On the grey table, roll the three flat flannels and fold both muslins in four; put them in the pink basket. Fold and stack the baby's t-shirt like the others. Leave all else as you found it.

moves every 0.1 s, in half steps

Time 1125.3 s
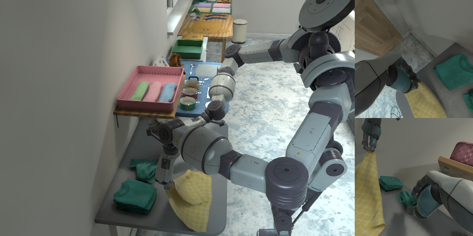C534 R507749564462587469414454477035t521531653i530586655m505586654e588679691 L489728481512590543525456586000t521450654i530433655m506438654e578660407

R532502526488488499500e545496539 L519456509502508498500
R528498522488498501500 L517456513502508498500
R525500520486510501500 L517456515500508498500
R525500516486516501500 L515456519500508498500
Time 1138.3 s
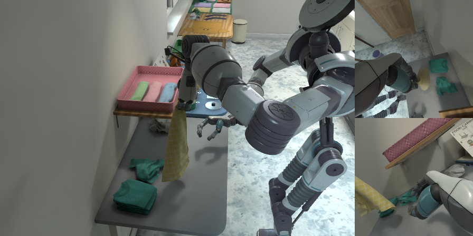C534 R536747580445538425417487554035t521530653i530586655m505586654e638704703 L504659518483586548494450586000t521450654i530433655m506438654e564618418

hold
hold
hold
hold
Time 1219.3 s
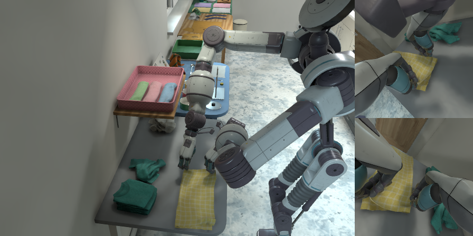C534 R511774548494600507456503410000t521552653i530567654m506564654e548637644 L544774545498600509572495569000t521446651i529433654m506434653e551686452

Ri500498499
hold
hold
hold
Ri500498500
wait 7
R502498496t500500499i500500499m500502500 L500508502
R503496492t500492500i500506500m500509500e500504502 L500514504
R503496488t500483501i500514501m500514500e502508504 L502516504
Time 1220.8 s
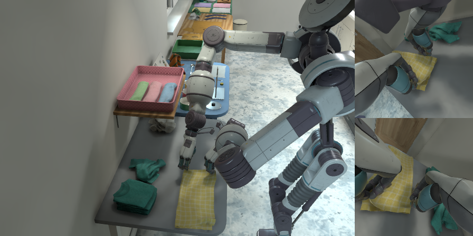C534 R511773547494600507456503410000t521550652i530569654m506568654e548637644 L544775545498600509572495569000t521446651i529433654m506434653e551687452

R503496490t500482501i500515500m500514500e502510504 L500516504502500500500
R503494490t501488500m500510500 L500516506
R505496490 L502518504
R503496490i500501500 L500516504
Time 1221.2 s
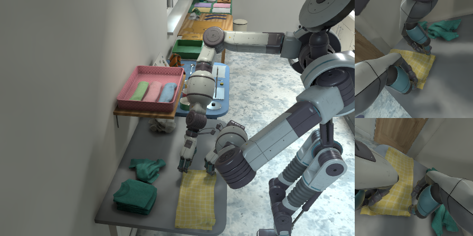C534 R512773545494600507456504410029t521533653i530583654m506582654e549638644 L544779546498599510572494569000t521446651i529433654m506434653e551689453

R501494490e500506504 L500514504
L500510502
R502500498
hold
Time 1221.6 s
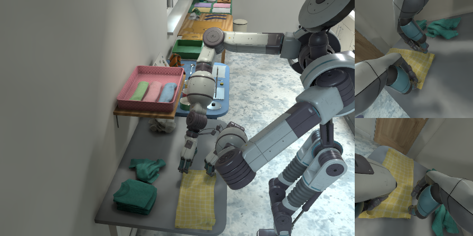C534 R512772544494600507456503410030t522533653i530583654m506583654e548639645 L544781547498599510572495569000t521446651i529433654m506434653e551690454

hold
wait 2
Lt502495498i500505498m500502499
Lt501505500i500496499m500494500
Lt500517502i500487501m500486501
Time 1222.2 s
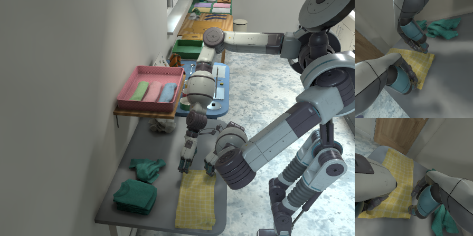C534 R512772544494600507456503410030t522533653i530583654m506583654e549639645 L544780547498599510572495569000t521447651i530432654m506433653e551690454

Lt500520502i500486501m500484501
Li500488501
hold
hold
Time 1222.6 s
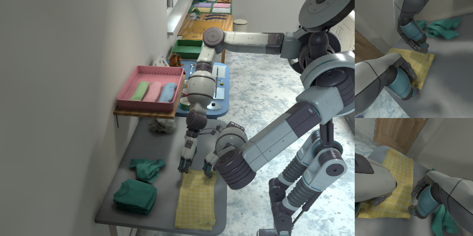C534 R512772544494600507456503410030t522533653i530583654m506583654e549639645 L544780547498599510572495569029t521466653i529417655m506417654e551690454

hold
hold
hold
R500494496t500498500i500502500m500503500 L502484500t500502500i500499500m500498500
R500488494t500494500i500506500m500506500 L504466498t500503500i500498500m500497500e494484496
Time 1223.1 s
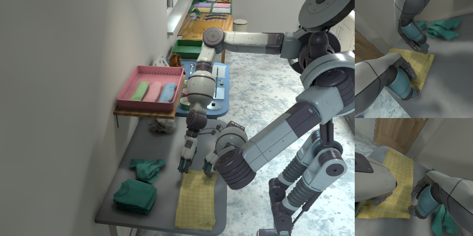C534 R512771543494600507456503410032t522532653i530585654m506585654e548639645 L544779547498599510572495569032t521468653i529416655m506416654e551690454

R501484492t500491500i500509500m500509500 L504458494e493478490
R501488492t500489500i500510500m500510500e502500502 L505462488e497478486
R501492490t500489500i500510500m500511500e502508504 L505468480498506502500
R501494490t500489500i500510500m500511500e500506502 L502472472498514504500
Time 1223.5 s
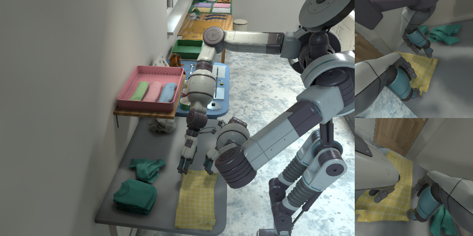C534 R512769542494600507456503410059t521519653i530597654m506598654e549638645 L545771544497599510574496567035t521470653i530415655m506414654e551685450

R503496490500498500500t500489500i500511500m500511500e498500496 L502480466496520504500
R503498490500496498500t500489500i500511500m500510500e498500494 L501482460496520504500
R501496490t500489500i500511500m500510500e500500496 L501480458498520504500
R503498492500498500500t500489500i500510500m500511500e500504498 L501480458498520504500
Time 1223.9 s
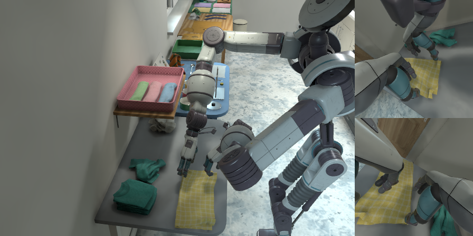C534 R513768540494600507458504409087t521505653i530612655m506611654e548638644 L545767536495600509583499556035t521470653i530415655m506414654e553678441

R505498492500498500500t500489500i500510500m500511500e500508500 L503482460498520504500
R503498490t500490500i500509500m500510500e500510502 L501482460498518504500
R501496490498498500500i500506500e502508502 L501482458498518504500
R503498490500496500500e502510502 L501482456496520504500
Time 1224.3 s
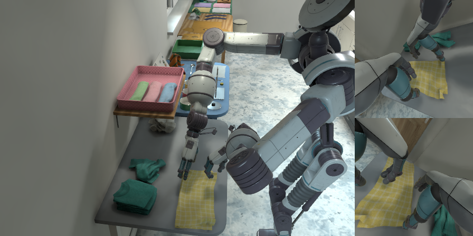C534 R513768538494600506460503409109t521493653i530623655m506623654e548640644 L545763527493599508590503544035t521470653i530415655m506414654e557671431

R501496490e502510502 L501480458496520504500
R505500490500498498500e500510500 L503482458498520504500
R503498490498498498500e498504498 L501482458498520504500
R503498490e498500496 L501482458498520504500
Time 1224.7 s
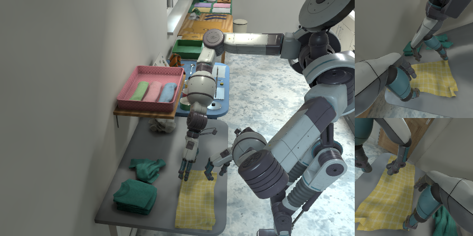C534 R514767536495600506461503408110t521493653i530623655m506623654e548641644 L546759519491599507595507531035t521470653i529415655m506414654e565663420

R503498490500498500500e498502496 L501484458498518504500
R505498488500496500500e500508496 L501486456498518504500e566476439
R505500484500496498500e500512496 L501488456498520504500e582484432
R505502482498494498500e499512492 L503490454500522504500
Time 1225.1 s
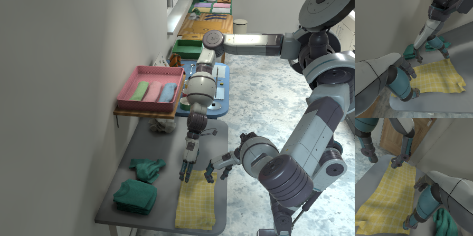C534 R515767533495600506463504407110t521493653i530623655m506623654e548642643 L546757510489599506598510517035t521470653i529415655m506414654e577658408

R507504479498494498500e497512488 L503494454502522506500
R506504478498494500500e497512488 L501494454502522506500e590474442
R506506476498494498500e497516488 L501496454502522504500e596480445
R504506478498494498500e497516488 L501496452502522504500
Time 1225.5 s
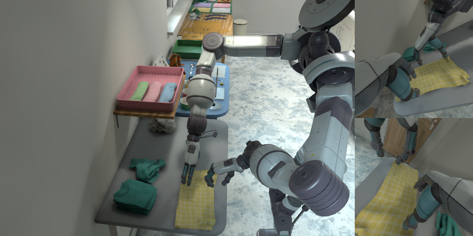C534 R516768528496600504468502405110t521493653i530623655m506623654e548645641 L546756501487599509599513502035t521470653i529415655m506414654e595653396

R504504478500494498500e497514488 L501496452502522506500
R506504478500494500500e497514486 L499494452502522506500
R506504476498494498500e499516488 L499496452502522504500
R506504476498496498500e499516488 L501496454502522504500
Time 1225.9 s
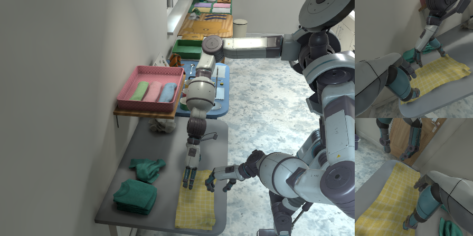C534 R517769523497600503472502404110t521493653i530623655m506623654e547648638 L546754492485598512598516486035t521470653i529415655m506414654e612647388

R504504478498496498500e499518488 L501496454502522506500
R508508477498494498500e499520490 L501496454502522506500
R506506478498494498500e499520490 L501494454502522504500
R506504476498494498500e501520490 L499494454500522504500
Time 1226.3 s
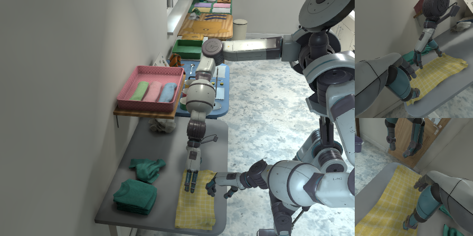C534 R519770519498600502475501403110t521493653i530623655m506623654e547651636 L546753483484598515594520471035t521470653i529415655m506414654e627642385

R506504476498494498500e501522490 L499496454500520504500
R506506478498494500500e501524490 L499496452502520504500
R506506478498494500500e501526492 L501496454502522504500
R504504478498494498500e503528492 L499494454502522506500
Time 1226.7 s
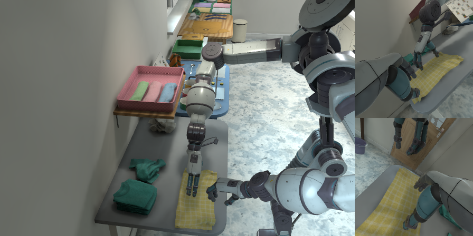C534 R520771514499600500480500402110t521493653i530623655m506623654e547656634 L546752473483597518587523457035t521470653i529415655m506414654e637638383

R504504478500494498500e503528492 L499496454502522506500
R504504478500496498500e503528492 L499496458502520504500
R505506486 L502500472500514502500
R500500494498498500500
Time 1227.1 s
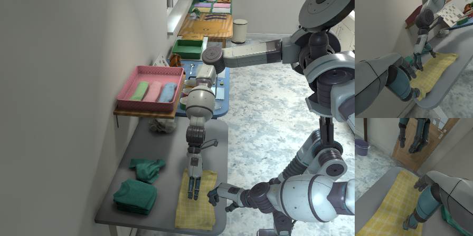C534 R521772510500600500482500402110t521493653i530623655m506623654e548661632 L546752466483596521581526447035t521470653i529415655m506414654e644637383

hold
hold
hold
hold
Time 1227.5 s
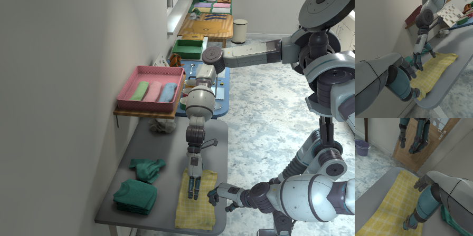C534 R521772510500600500483500401110t521493653i530623655m506623654e548661632 L546752467483596521581526447035t521470653i529415655m506414654e644637383

R502506498e504512502 L488512505500506500500
R504510498e506524504 L479524509498514502500
R502514498500498500500e508528505 L473530512498516504500
R500510498e506524506 L477528512498514504500
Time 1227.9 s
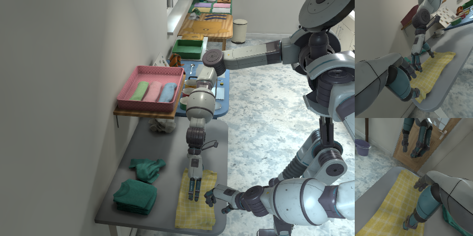C534 R521774510500600500484500401110t521493653i530623655m506623654e549665633 L542756468483596522576527441035t521470653i529415655m506414654e639640383

R500506498e506520506 L481522511498512502500
R504506500 L487518509498510502500
R502504500 L490512505498508502500
R502502498498498500500 L490510503498506502500
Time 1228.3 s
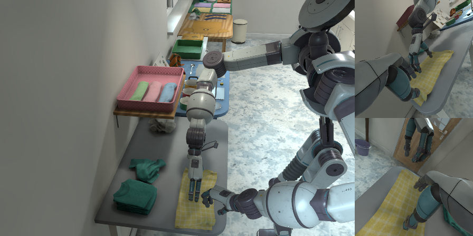C534 R522774509500600500484500401110t521493653i530623655m506623654e550668633 L539760470483596521571527435035t521470653i529415655m506414654e634644384

R502504498 L492510505500506500500
R500506500 L492510507500506500500
R500506500 L488512505500506502500
R502508498e502504496 L484520507498510504500e444488508
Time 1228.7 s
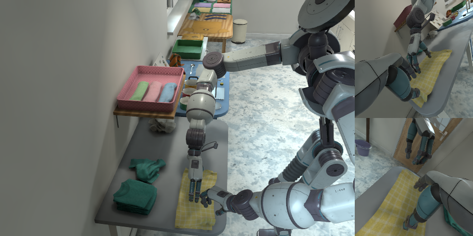C534 R522776509500600499485499401110t521493653i530623655m506623654e550669633 L537762471483596522568527432035t521470653i529415655m506414654e630645384

R504510498500498500500 L479528509498514504500e421480513
R494494496 L471534514496518504500e395472521
R510524497500498498500 L477570514494522500500e382490526
R504520498 L467556514496518504500e407508524
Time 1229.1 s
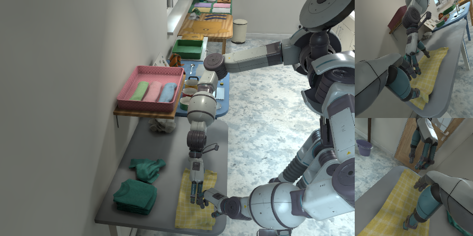C534 R523778508500600499486499401110t521493653i530623655m506623654e550671632 L533768473483596522559528424035t521470653i529415655m506414654e617642387

R494510498 L481538509
R502514502 L500524498
R506512500 L506522498
R504510500 L504522498
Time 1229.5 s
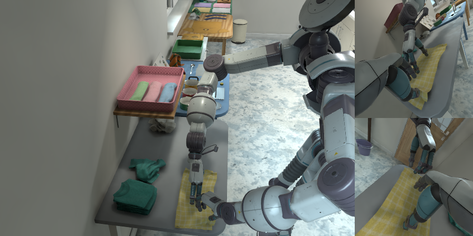C534 R523780508500600499486499401110t521493653i530623655m506623654e551672632 L532773474483596522558528423035t521470653i529415655m506414654e609645389

R500514500 L500526498e492518505
R498514500 L496522496e498516502
L498516496e502512500
R502502500 L500510496e502508500
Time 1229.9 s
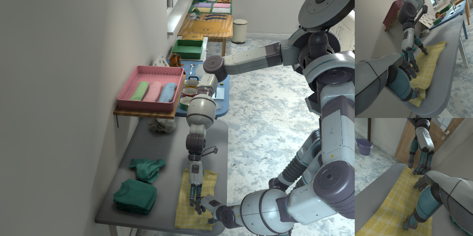C534 R523782508500600499486499401110t521493653i530623655m506623654e551673631 L531778473483596522558528423035t521470653i529415655m506414654e608648390

R502500500 L502508496e502506500
L500508496
R500504500 L500510496
L500512498
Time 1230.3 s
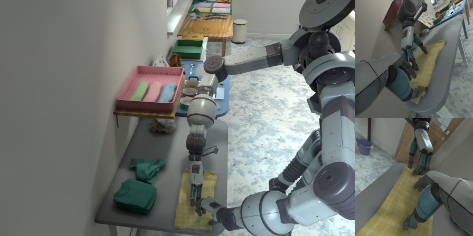C534 R523783508500600499486499401110t521493653i530623655m506623654e551674631 L531779472483596522558528423035t521470653i529415655m506414654e608649390

R498502500 L500510498
R500502500
L500502498
L500502500
hold
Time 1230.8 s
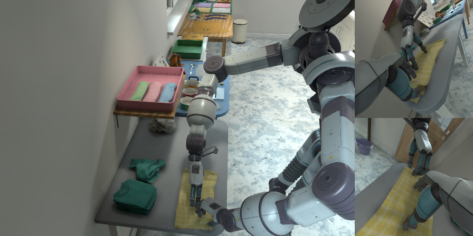C534 R523783508500600499486499401110t521493653i530623655m506623654e551674631 L531780472483596522558528423035t521470653i529415655m506414654e608650390

hold
L500502496
L499502490
L497502484t500501501
L497500484
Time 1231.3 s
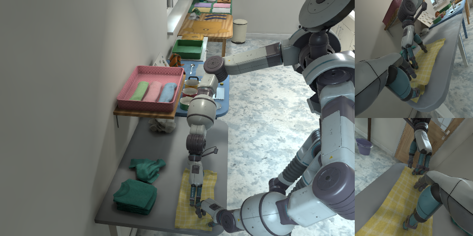C534 R523783508500600499486499401110t521493653i530623655m506623654e551674631 L531781471483596522558528423034t521468653i529415655m506414654e608649390

L497500484t500502501
L499502484
L499502484t500503500
L497502486
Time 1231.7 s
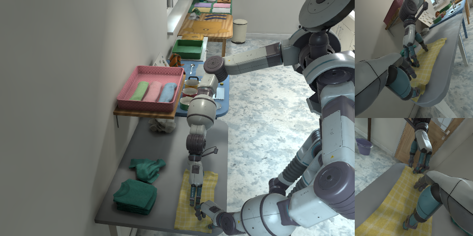C534 R523783508500600499486499401110t521493653i530623655m506623654e551674631 L531780468483596522558528423033t522468653i529415655m506414654e608648390

L497502488
Lt499504500
hold
Lt499504501
hold
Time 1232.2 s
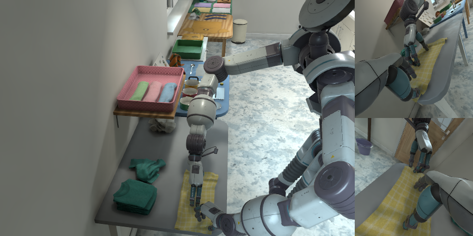C534 R523783508500600499486499401110t521493653i530623655m506623654e551674631 L531780466483596522558528423035t522469653i529415655m506414654e609648390

L500494498
L500482494
L500474494t499502500
L500470494t500498499e527488490
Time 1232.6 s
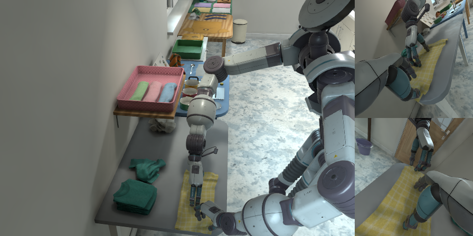C534 R523783508500600499486499401110t521493653i530623655m506623654e551674631 L530777465483596522558528423038t521472654i529415655m506414654e611647389

L512470493502496500500
L525466488504490500500
L535464488506488502500
L539464485506486504500
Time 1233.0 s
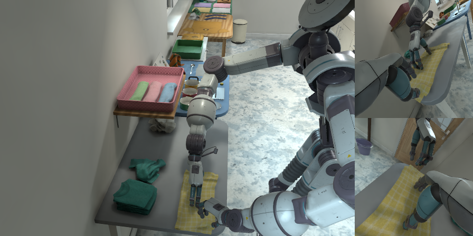C534 R523783508500600499486499401110t521493653i530623655m506623654e551674631 L534771464482596523562530427035t521470653i529415655m506414654e621644386

L541466487506486504500
L539466487506486502500
L539466487508488501500
L539466487508488501500
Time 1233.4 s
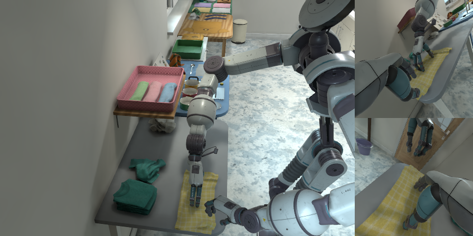C534 R523783508500600499486499401110t521493653i530623655m506623654e551674631 L542763461478594525568534435035t521470653i529415655m506414654e634640383

L539466487506486502500
L539466487506486502500
L527476490504490502500
L514490495502496502500
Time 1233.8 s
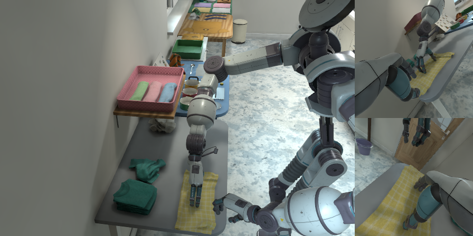C534 R523783508500600499486499401110t521493653i530623655m506623654e551674631 L550757458474593527573537443035t521470653i529415655m506414654e648637383

hold
hold
hold
hold
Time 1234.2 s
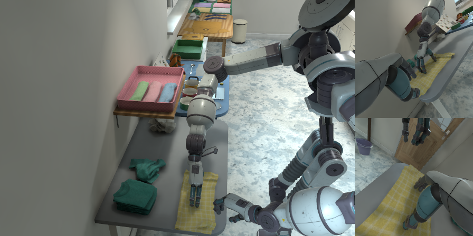C534 R522783508500600499486499401110t521493653i530623655m506623654e551674631 L550757458474593527573537443035t521470653i529415655m506414654e648637383

R502500500
R502502500500502500500
R502504506500510500500
R505502514500518500500
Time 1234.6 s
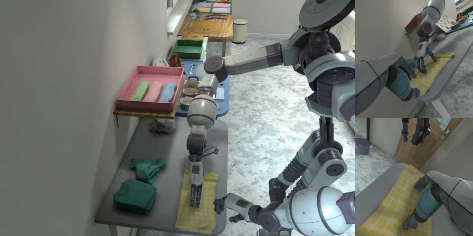C534 R523783509500600499483499401110t521493653i530623655m506623654e551674631 L550757458474593527573537443035t521470653i529415655m506414654e648637383

R507502520500522500500
R507502520500524500500
R507502518500526500500e525538536
R507502518500526500500
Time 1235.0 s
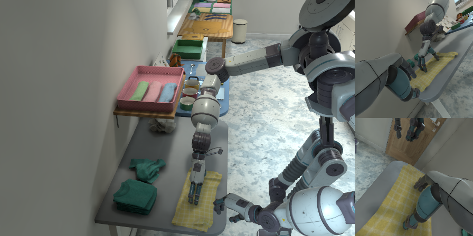C534 R524783512500600499467499406110t521493653i530623655m506624654e555679638 L550757458474593527573537443035t521470653i529415655m506414654e648637383

R505502518500524500500
R505502518500524500500
R505502518500524502500
R505502518500526502500
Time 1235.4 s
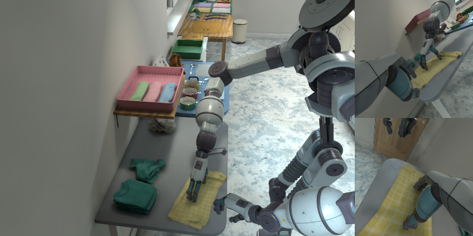C534 R525783516500600499451499413110t521493653i530623655m506624654e561688645 L550757458474593527573537443035t521470653i529415655m506414654e648637383

R505502516500526500500
R505502516500524500500
R505500514500524502500
R505502516500524502500
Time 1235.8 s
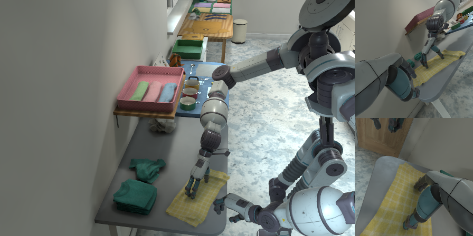C534 R526783519500600499437499423110t521493653i530623655m506624654e567696648 L550757458474593527573537443035t521470653i529415655m506414654e648637383

R505502516500524500500t501499500e523528510
R503502516500524500500e521524507
R505502512500524500500e520526505
R505502512500524502500
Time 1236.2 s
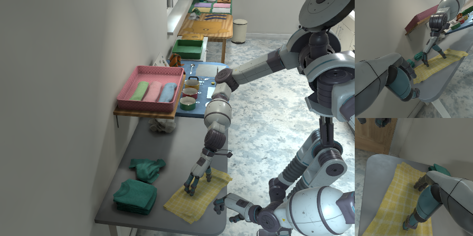C534 R527783522500600498424499435111t521492653i530623655m506624654e572701650 L550757458474593527573537443035t521470653i529415655m506414654e648637383

hold
Rt501500501
R498502500
R500502500500500500500
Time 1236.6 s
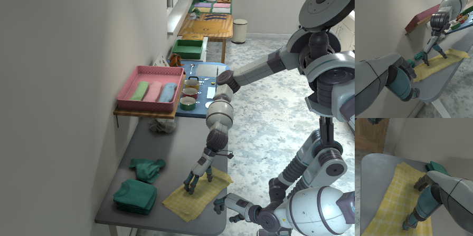C534 R527783523499600499420498440110t522492654i530623655m506624654e573704650 L550757458474593527573537443035t521470653i529415655m506414654e648637383

hold
Rt500501500
Rt500499500
R500502504500508500500t500502500i500497500m500498500
R501502508500518500500t500506501i500495501m500497500
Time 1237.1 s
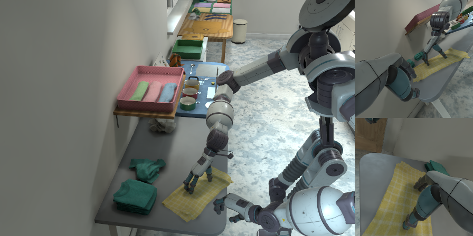C534 R527783523500600499418499443108t521493654i530621655m506623654e574704650 L550757458474593527573537443035t521470653i529415655m506414654e648637383

R503502510500524502500t500507501i500495501m500496500
R503502512500524502500t500505501
R503504512500524500500t501502500i500500499
R501504510500524500500t501499500e514518493
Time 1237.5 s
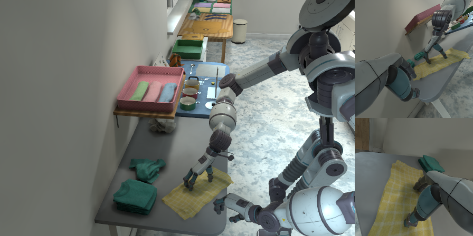C534 R528783526500600499409499458099t520499654i530617655m506620654e577709650 L550757458474593527573537443035t521470653i529415655m506414654e648637383

R501504508500524502500e511518489
R501504508502526502500
R503504508502526502500
R500504506500524502500t502499499
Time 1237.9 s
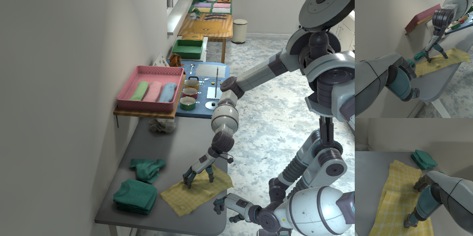C534 R528783527499600500403499474101t520497654i530618655m506619654e580713648 L550757458474593527573537443035t521470653i529415655m506414654e648637383

R500504506500524502500
R500502506500524500500
R498502504500526500500m500499500e507516481
R498502504502526500500t501501500i500499500m500498500
